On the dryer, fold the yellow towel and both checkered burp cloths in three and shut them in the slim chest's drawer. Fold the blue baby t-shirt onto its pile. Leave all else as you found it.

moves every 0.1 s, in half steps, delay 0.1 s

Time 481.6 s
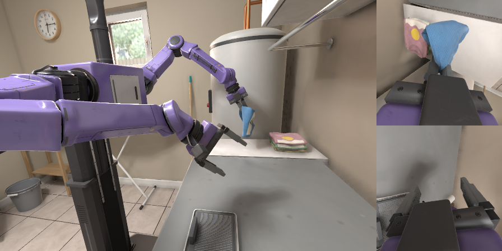C514 R529554363577562517560421513094e427505297 L573544465546588490414547520010e488451509

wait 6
R499496504501498498500 L512498501497500495500
R499494510501494496500 L527498501497500489500
R499490516502490494500 L549496502495500480500
R502488523502488492500 L568496501494500471500
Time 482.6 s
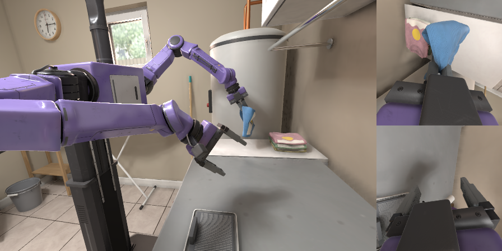C514 R529554364577560518559420514094e427505296 L576544465549586489416551520010e489451508

R501486525505486491500 L581494501491500466500
R502484528505484489500 L587494500492498464500
R500484527505484489500 L592494500490498462500
R500484527503484488500 L592494498490500462500
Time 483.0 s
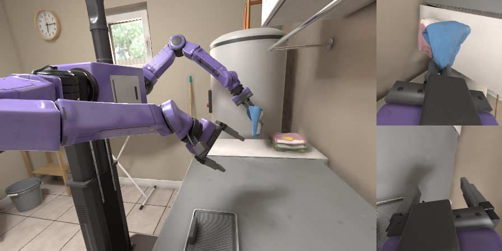C514 R529551368579556526554417516094e427505296 L589544466563576486426565517010e492451498

R500484527503484488500 L593492494490502464500
R500484527505484489500 L595486488492502464500
R500484527505484491500 L598484485492502464500
R500484529505484491500 L600492485492500462500
